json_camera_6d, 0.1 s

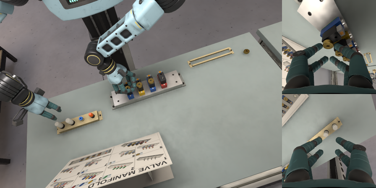R -368 75 684, 14 43 89, -93 -26 27, 33, tips 18 -24 131, 19 25 131, -19 25 131, -19 -24 131. L -47 -28 739, 52 52 68, 39 -85 35, 27, tips 19 20 131, 19 -23 131, -19 -9 127, -19 10 127. Base. Camera 763, -14 -43 -89
{"right": {"position": [-0.368, 0.075, 0.684], "rotation": [-0.346, 0.866, -0.361, -0.928, -0.259, 0.268], "gripper": 0.033, "thumb": [0.018, -0.024, 0.131], "index": [0.019, 0.025, 0.131], "middle": [-0.019, 0.025, 0.131], "ring": [-0.019, -0.024, 0.131]}, "left": {"position": [-0.047, -0.028, 0.739], "rotation": [-0.761, -0.080, 0.644, 0.388, -0.851, 0.353], "gripper": 0.027, "thumb": [0.019, 0.020, 0.131], "index": [0.019, -0.023, 0.131], "middle": [-0.019, -0.009, 0.127], "ring": [-0.019, 0.010, 0.127]}, "base": [0.000, 0.000, 0.000]}

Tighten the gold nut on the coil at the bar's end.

{"right": {"position": [-0.368, 0.076, 0.684], "rotation": [-0.346, 0.866, -0.361, -0.928, -0.259, 0.267], "gripper": 0.033, "thumb": [0.018, -0.024, 0.131], "index": [0.019, 0.024, 0.131], "middle": [-0.019, 0.025, 0.131], "ring": [-0.019, -0.024, 0.131]}, "left": {"position": [-0.047, -0.037, 0.743], "rotation": [-0.813, 0.402, 0.421, -0.197, -0.870, 0.451], "gripper": 0.038, "thumb": [0.019, 0.026, 0.131], "index": [0.019, -0.027, 0.131], "middle": [-0.019, -0.023, 0.130], "ring": [-0.019, 0.024, 0.130]}, "base": [0.000, 0.000, 0.000]}
